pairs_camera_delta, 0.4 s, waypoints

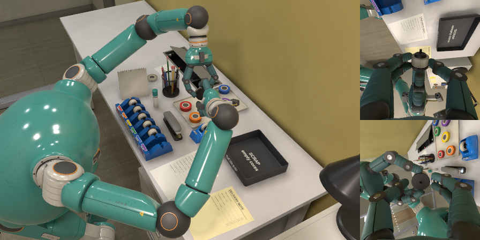R 72 -84 1104, -20 -32 93, 7 94 34, 46, tips 0 -32 146, 12 31 147, -12 31 147. L 68 -96 1116, 7 94 32, 98 -13 18, 31, tips 0 24 145, 12 -23 147, -12 -25 147. Base. Camera 985, 0 -74 -68

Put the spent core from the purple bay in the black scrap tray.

R: position x=-1 y=-3 z=+10 rotation rx=+0.0 ry=+0.3 rz=+0.3 grip=-32 thumb thumb_x=+0 thumb_y=+16 thumb_z=-3 index index_x=+0 index_y=-13 index_z=-2 middle middle_x=+0 middle_y=-13 middle_z=-2 | L: position x=+0 y=+0 z=+0 grip=-15 thumb thumb_x=+0 thumb_y=-17 thumb_z=-6 index index_x=+0 index_y=+13 index_z=-4 middle middle_x=+0 middle_y=+15 middle_z=-5
